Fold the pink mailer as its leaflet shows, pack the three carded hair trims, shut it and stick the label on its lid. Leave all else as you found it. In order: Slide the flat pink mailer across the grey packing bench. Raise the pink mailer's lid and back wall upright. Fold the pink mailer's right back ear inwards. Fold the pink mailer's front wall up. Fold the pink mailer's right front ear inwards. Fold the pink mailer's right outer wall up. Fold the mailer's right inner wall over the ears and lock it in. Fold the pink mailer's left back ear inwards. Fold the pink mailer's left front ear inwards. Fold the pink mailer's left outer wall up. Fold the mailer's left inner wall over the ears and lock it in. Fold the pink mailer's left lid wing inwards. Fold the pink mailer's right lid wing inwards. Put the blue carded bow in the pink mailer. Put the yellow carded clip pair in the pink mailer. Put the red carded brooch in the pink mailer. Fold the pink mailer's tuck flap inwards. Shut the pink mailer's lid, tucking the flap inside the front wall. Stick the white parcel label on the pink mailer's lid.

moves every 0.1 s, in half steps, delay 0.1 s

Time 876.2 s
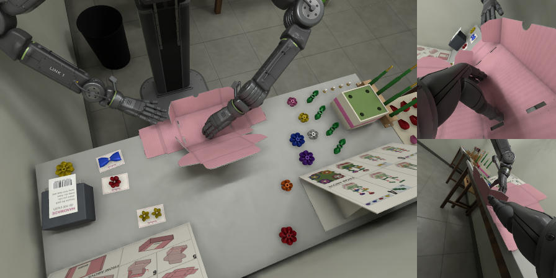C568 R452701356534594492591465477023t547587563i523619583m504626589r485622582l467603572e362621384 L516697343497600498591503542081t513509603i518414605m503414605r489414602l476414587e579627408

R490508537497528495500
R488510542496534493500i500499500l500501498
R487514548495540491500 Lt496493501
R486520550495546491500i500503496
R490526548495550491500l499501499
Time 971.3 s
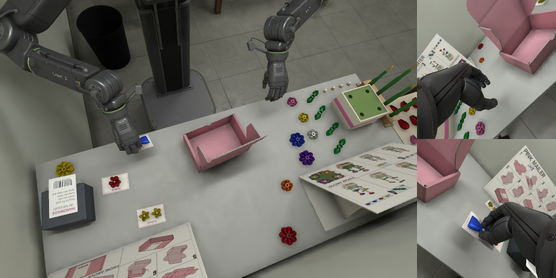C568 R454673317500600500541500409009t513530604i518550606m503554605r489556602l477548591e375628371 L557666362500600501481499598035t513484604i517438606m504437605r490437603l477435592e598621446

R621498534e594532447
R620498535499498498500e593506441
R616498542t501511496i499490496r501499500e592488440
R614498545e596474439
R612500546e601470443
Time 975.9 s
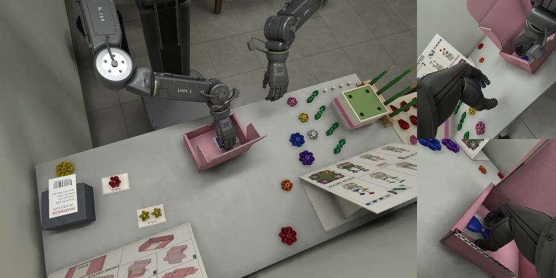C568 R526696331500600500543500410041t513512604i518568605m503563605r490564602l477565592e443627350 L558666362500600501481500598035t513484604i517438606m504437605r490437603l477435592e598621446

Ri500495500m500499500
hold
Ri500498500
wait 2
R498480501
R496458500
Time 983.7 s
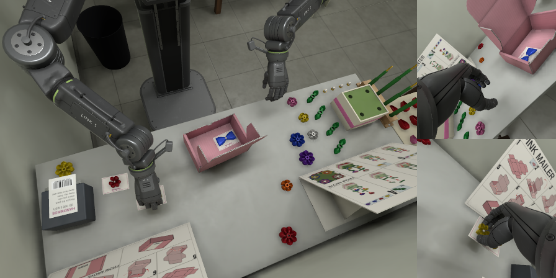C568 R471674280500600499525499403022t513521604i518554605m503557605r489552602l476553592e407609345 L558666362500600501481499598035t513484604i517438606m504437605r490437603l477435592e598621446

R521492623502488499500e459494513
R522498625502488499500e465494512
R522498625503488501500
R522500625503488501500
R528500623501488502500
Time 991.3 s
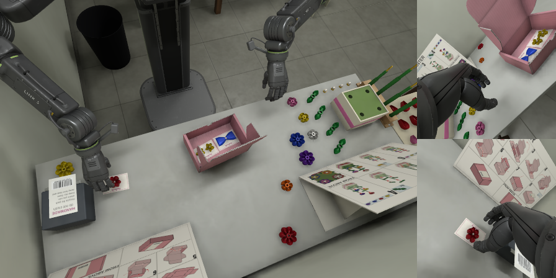C568 R432684292500600500523500403050t513508604i518570606m503571605r489571602l477573592e376607361 L557666362500600501481500598035t513484604i517438606m504437605r490437603l477435592e598621446

hold
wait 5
R501498502
hold
hold
R500518500
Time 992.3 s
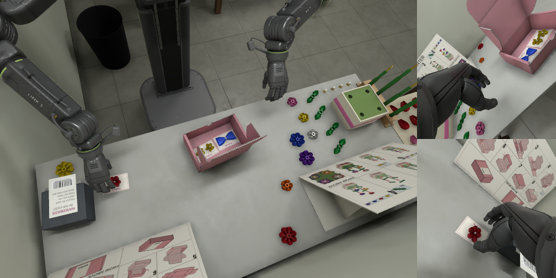C568 R432685292500600500523500403050t513508604i518570606m503571605r489571602l477573592e377608361 L557666362500600501481500598035t513484604i517438606m504437605r490437603l477435592e598621446

R499536498
R498548497
R496544498
R497536499
R498526501
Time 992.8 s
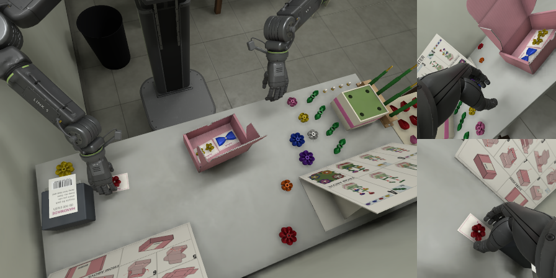C568 R432692291500600500523500403050t513508604i518570606m503571605r489571602l477573592e379611360 L557666362500600501481500598035t513484604i517438606m504437605r490437603l477435592e598621446

R499520503
R501512502
hold
R498502501
hold
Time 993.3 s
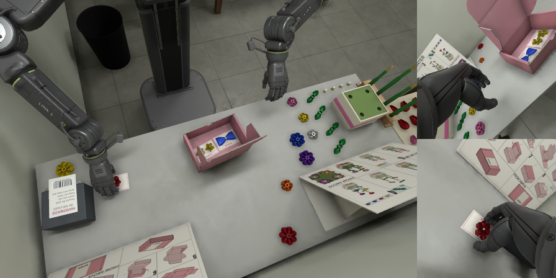C568 R432696291500600500523500403050t513508604i518570606m503571605r489571602l477573592e380613359 L557666362500600501481500598035t513484604i517438606m504437605r490437603l477435592e598621446

Rt500506500i500496500m500495500r500495500l500495500
R499500503
Ri500496500m500495500r500495500
Rt500504500i500495500m500495500r500495500l500496500
Rt500504500i500495500m500495500r500495500l500495500
Ri500494500m500495500r500495500
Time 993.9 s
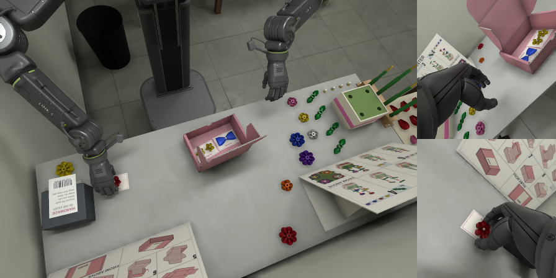C568 R432696291500600500523500403040t513514604i518566606m503566605r489565602l477568592e380613359 L557666362500600501481500598035t513484604i517438606m504437605r490437603l477435592e598621446

Rt500504500i500494500m500495500r500495500l500496500
Rt500504500i500494500m500495500r500495500l500496500
Ri500494500m500495500r500495500l500495500
Rt500501500i500497500m500499500r500495500l500494500
Rt500506499i499496499m500498499r500496500l500495500
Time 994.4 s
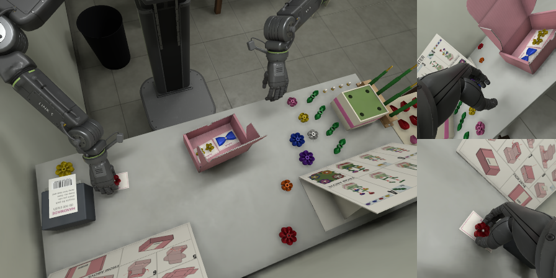C568 R432696291500600500523500403030t513517605i518559606m503560606r489557602l477560592e380613359 L557666362500600501481500598035t513484604i517438606m504437605r490437603l477435592e598621446

Rt500512498i499494498m500497499
Rt500514497i499492498
Rm500496499
Rt500514497i500491498m501494498r500498500l500498500
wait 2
R501490502
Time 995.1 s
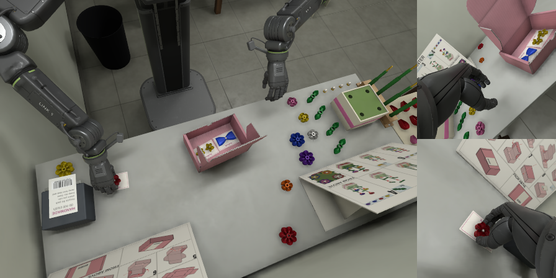C568 R432696291500600500523500403028t513519604i518559606m504559605r489552602l477554592e380613359 L557666362500600501481500598035t513484604i517438606m504437605r490437603l477435592e598621446

R502476503e498482497
R510446508
R521420515
R532402522
R541400529500498500500
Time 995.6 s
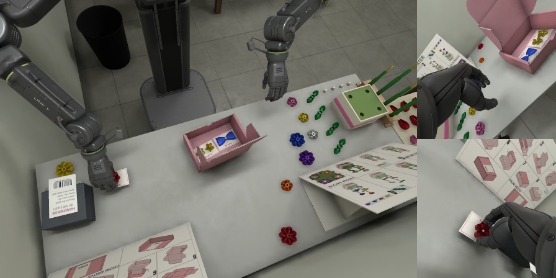C568 R434688292500600500523500403028t512518604i518558606m504560605r489552602l477554592e378609360 L557666362500600501481499598035t513484604i517438606m504437605r490437603l477435592e598621446

R557414540500496500500
R573434551502494499500t502514497
R589462563502490499500
R600482568502488499500e535498472
R605494572500488500500
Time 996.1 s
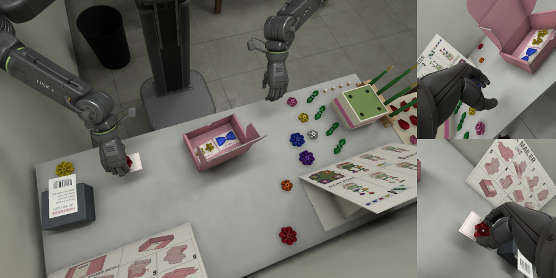C568 R450673303500600500528500404028t512518605i518558606m504559605r489552602l477554592e379605359 L557666362500600501481499598035t513484604i517438606m504437605r490437603l477435592e598621446

R606498574500488500500
R606498574500488500500
R606498574500486500500
R605498572500488500500e575514462
R605498569502488499500e580514463
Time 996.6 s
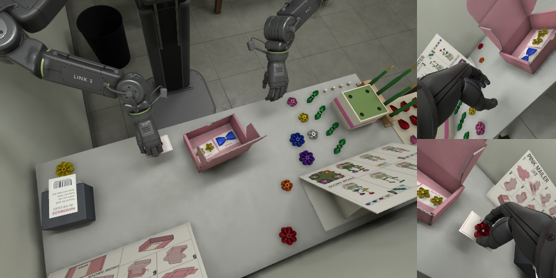C568 R470673317500600500535500406028t512518605i518558606m504559605r489552602l477554592e388607353 L558666362500600501481500598035t513484604i517438606m504437605r490437603l477435592e598621446

R608500566502490499500t503514497m499495499e590514464
R612500561502490499500e601516467
R613500551499492498500e609518471
R613502539499494498500e610518478
R608506516e606518485
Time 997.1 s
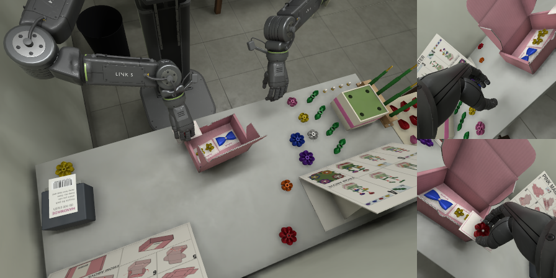C568 R495673330500600500542500409028t514518605i518558606m503559606r489552602l477554592e411611345 L558666362500600501481499598035t513484604i517438606m504437605r490437603l477435592e598621446

R601512497e603516492
R595514480
R589514474
R562510479
hold
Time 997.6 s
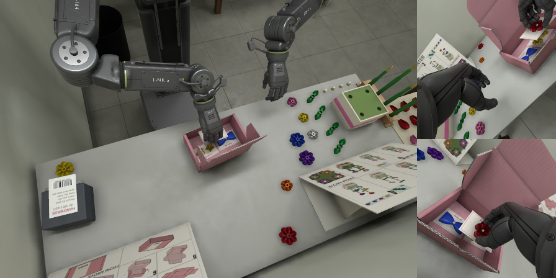C568 R514676327500600500543500410028t514518605i518558606m503559606r489552602l477554592e428613344 L558666362500600501481500598035t513484604i517438606m504437605r490437603l477435592e598620446

Rt500514496
R497498499
hold
hold
hold
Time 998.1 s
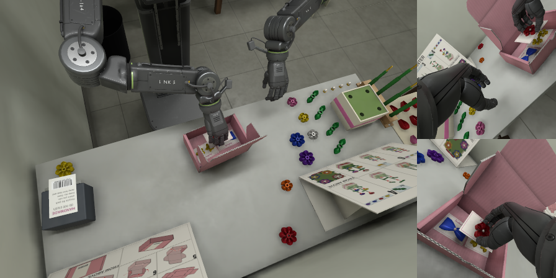C568 R517676327501600500543500410028t513519604i518558606m503559606r489552602l477554592e432614344 L558666362500600501481500598035t513484604i517438606m504437605r490437603l477435592e598620446

hold
R496500500
hold
R496500500
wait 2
R498514497500502500500
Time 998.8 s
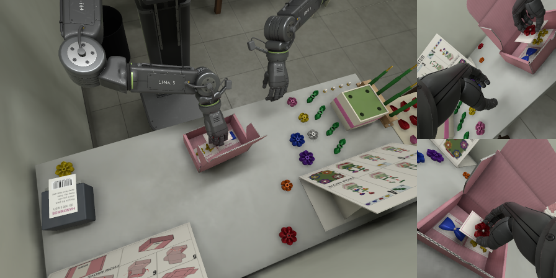C568 R516676326501600500543500410028t513519604i518558606m503559606r489552602l477554592e431614344 L558666362500600501481500598035t513484604i517438606m504437605r490437603l477435592e598620446

R500532493
R500554493
R500564496500502500500
R497560499e511530510
R497550502e511522507
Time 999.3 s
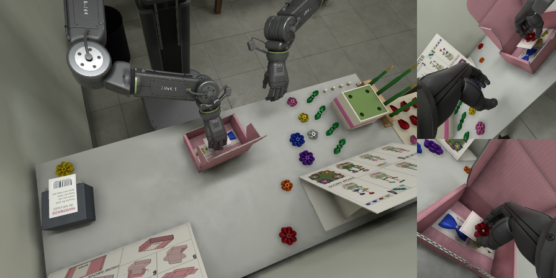C568 R517686325500600501541500409028t513519604i518558606m503559606r489552602l477554592e433620346 L558666362500600501481500598035t513484604i517438606m504437605r490437603l477435592e598620446

R497534502
R499522503
R498516501
R498512501t501511498i500494499m501496499
Rt500504500i500498500m500499500
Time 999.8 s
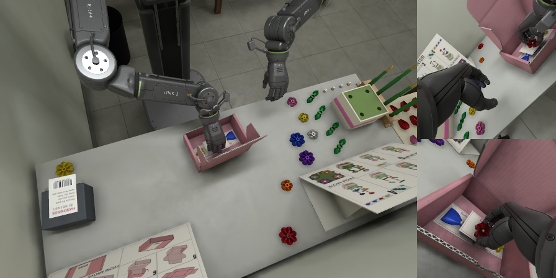C568 R517692325500600500541500409028t513518604i518558606m503559606r489552602l477554592e434622346 L558666362500600501481500598035t513484604i517438606m504437605r490437603l477435592e598621446

Rt500499500i500501500m500501500r500501500l500501500
R498500501t500499500i500501500r500502500l500502500
Rt500498500i500502500m500502500r500503500l500503500
Rt500498500i500502500m500503500r500503500l500503500
Rt500495500i500507500m500507500r500507500l500507500
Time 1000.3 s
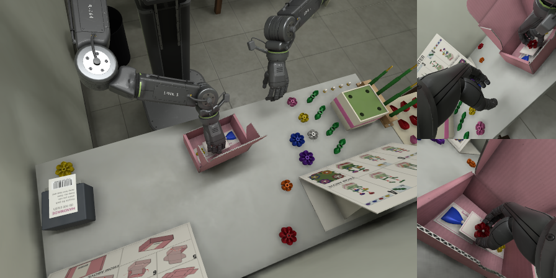C568 R517693325500600500541500409032t513516604i518560606m503561606r489554602l477556592e435623347 L558666362500600501481500598035t513484604i517438606m504437605r490437603l477435592e598621446

Rt500493500i500508500m500510500r500514500l500512500
Rm500509499r500511500l500513500
Rt500497500m501507499r500509500
Rm501500500
hold
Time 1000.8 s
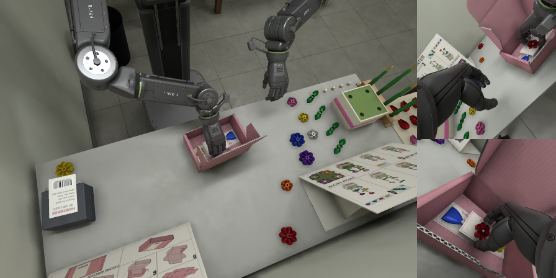C568 R517693325500600500541500409048t512510604i518569606m503572605r489568602l477570592e435623347 L558666362500600501481500598035t513484604i517438606m504437605r490437603l477435592e598621446

Rm500497500
hold
hold
hold
Le502490496
Le508468490
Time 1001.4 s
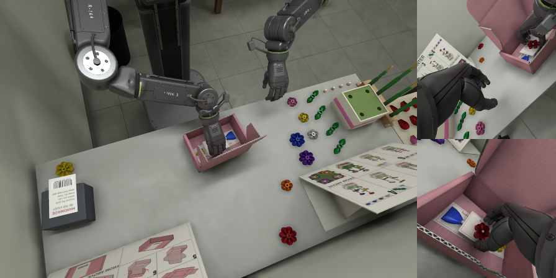C568 R517693325500600500541500409047t512510604i518569606m503569605r489569602l477571592e435623347 L558666362500600501481500598035t513484604i517438606m504437605r490437603l477435592e598621446

Le511456487
Le511448484
Le510450485
Le508446483
Le506450482
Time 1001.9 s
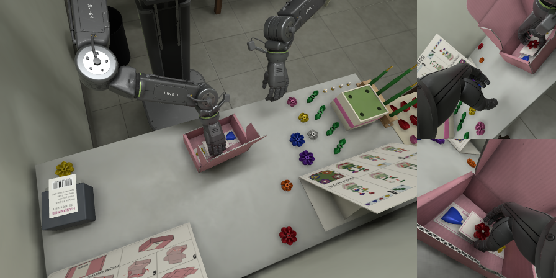C568 R517693325500600500541500409047t512510604i518569606m503569605r489569602l477571592e435622347 L558666362500600500481500598035t513484604i517438606m504437605r490437603l477435592e600610444

Le504454484
hold
hold
hold
hold
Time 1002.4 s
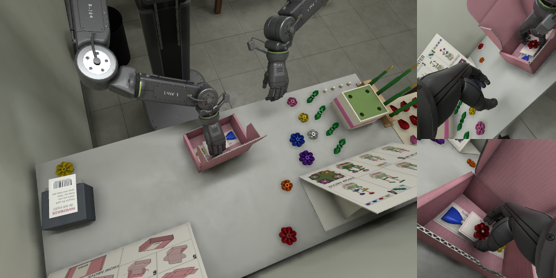C568 R517693325500600500541500409047t512510604i518569606m503569605r489569602l477571592e435622347 L558666362500600500481500598035t513484604i517438606m504437605r490437603l477435592e601605442

R497480502
R497458502t500503500i500497499m500498500r500497500l500498500
R492424510t500505500i500495499m500495500r500495500l500496500
R487400517t500505500i500495500r500495500l500496500
R477382521504498495500t500505500m500495500l500496500e463440481
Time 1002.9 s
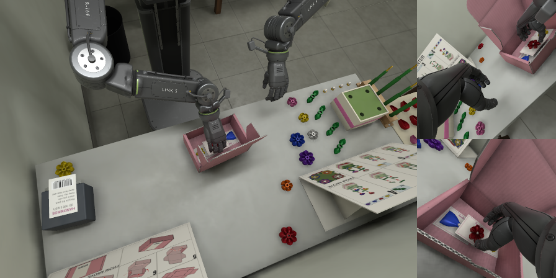C568 R516685326500600500541500409041t512512604i518565605m503566605r489566602l477568592e433620346 L558666362500600501481500598035t513484604i517438606m504437605r490437603l477435592e601605442

R468376517508498490500t501509499i500495500m500498500r500498500e445436482 L492500498t500497500i500504500m500503500r500503500l500503500e498496489
R456376505515498482500t500501500i500499500l500499500e423438488 L462506483500498500500t500495500i500506500m500505500r500506500l500505500e490506452
R449378496519498477500t500506499i500496499m500498500 L425514466m500505500l500505500e480516416
R450380483523498472500t500497500i500501500m500499500 L398522452500496500500t500496500i500504500m500505500r500505500l500505500e464530386
R456382470526498470500 L386524447t499500500m500501500l500503500e451534377
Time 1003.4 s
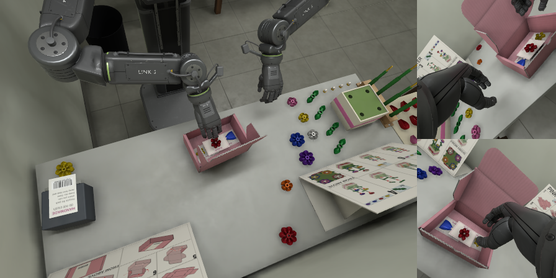C568 R509660328511599508542503409030t513519604i518561605m504562605r489563602l477565592e421608343 L551667359500600501480499598025t513480604i517443606m504442605r490442603l477440592e600605436

R473388456529496466500 L386524447499496498500t500492498i500506498m500502499e441536379
R490394441531496462500m500501500 L387524449497496499500t500499500i501500500m500501500e432532384
R502402431531496462500 L397526453498496501500t501495499i500502499m500502499e430514393
R510408424531498462500 L407528458t501490498i500505499m500504499e428496401
R513414422531498462500 L419530463t500501500i500499500m500501500e431488413
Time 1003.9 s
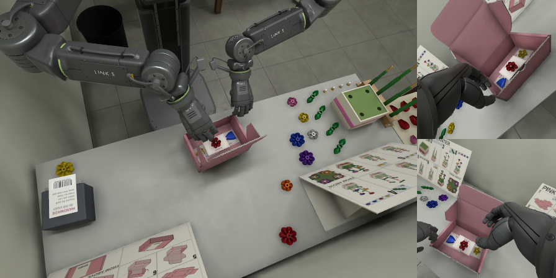C568 R506638317533590529546511412034t513516604i518562605m504563605r489563602l477565592e407601344 L528673348500600501477500597018t513475604i518446605m504444605r490444603l477442592e588612411

R520426420529498463500 L430528470t499503501i500497501m500499501e438500432
R537466422526498466500 L451520481e455508457
R551506427522498470500 Lt500503501e476508480
R544526450514500480500
R528520476
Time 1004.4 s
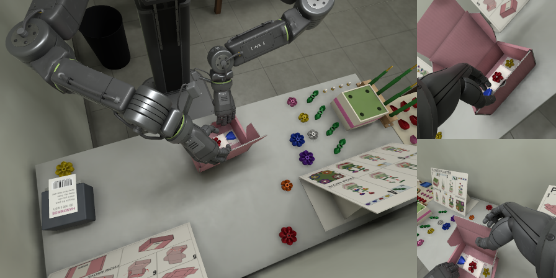C568 R515629300553571547552517416034t513516604i518562605m504563605r489563602l477565592e418605343 L517677342500600501477500597020t513476604i517445605m504444605r490444603l477442592e577611398

L502500503
hold
hold
hold
R501500502
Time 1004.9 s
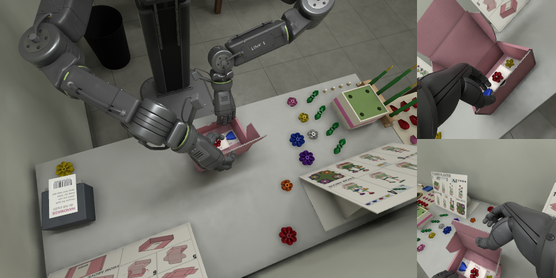C568 R516630299555570547551516416034t513516604i518562605m504563605r489563602l477565592e419606343 L517678343500600500477500597020t513477604i517445605m504444605r490444603l477442592e577611399

R502504503t500502500i500499500m500498500r500498500l500498500 L501502502t500498500i500502500m500502500r500502500l500502500
R506522506t500506500i500497500m500499500 L499512503t500495499i500503499m500502499
R512544509t500501500i500499500m500498500l500499500 L499526503t500499500i500502500m500502500
R515558510t500507499i500496499m500498500l500499500 L499536503t500495499i500503499m500502499
R512556509t500498500i500501500m500499500 L501540502t500501500i500499500m500500501
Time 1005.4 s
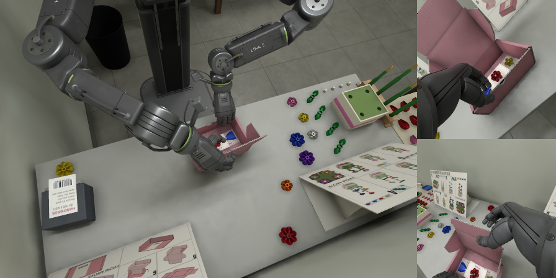C568 R518636300555570547551516416029t513519604i518560605m504561605r489561602l477564592e420608343 L517681343500600500477500597015t513474604i517447605m504446605r490446602l477444592e576614399

R507540508i500501500 L501540502i500499500
L501536502t500503501
L499526503
Lm500500499
hold
